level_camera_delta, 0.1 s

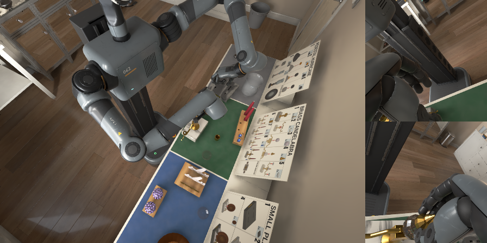R 75 799 452, -2 100 -1, -40 0 92, 21, tips 17 26 124, 25 64 125, 6 64 125, -13 40 66. L 208 727 603, 0 100 1, 96 1 -28, 45, tips 17 -16 124, 26 -77 125, 6 -78 125, -13 -40 67. Base. Camera 996, 0 89 45, 100 0 0

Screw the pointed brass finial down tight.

R499501500500533500498t500500500i500498499m500496500r500500500 L499500500500500500501t500500500i500500500m500500500r500500500
